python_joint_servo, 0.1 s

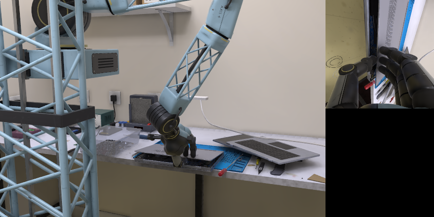R joints 75 75 9 137 -46 -58 -40, 404 -257 58, 75 1 -66, 66 0 75, 3, tips 0 -19 175, 30 7 176, 0 7 178, -30 7 177. Torso joints 672. Camera -780 -683 458, 90 39 -17, 40 -92 -1
arm.servo_j([1.301, 1.309, 0.161, 2.389, -0.796, -1.009, -0.692])
arm.gripper.move(0.003)
arm.move_thumb(0.000, -0.019, 0.175)
arm.move_index(0.030, 0.007, 0.176)
arm.move_middle(0.000, 0.007, 0.178)
arm.move_ring(-0.030, 0.007, 0.177)
torso.move(0.672)

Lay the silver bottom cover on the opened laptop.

arm.servo_j([1.299, 1.302, 0.156, 2.392, -0.801, -0.999, -0.691])
arm.gripper.move(0.000)
arm.move_thumb(0.000, -0.009, 0.171)
arm.move_index(0.030, 0.003, 0.175)
arm.move_middle(0.000, -0.002, 0.174)
arm.move_ring(-0.030, 0.003, 0.175)
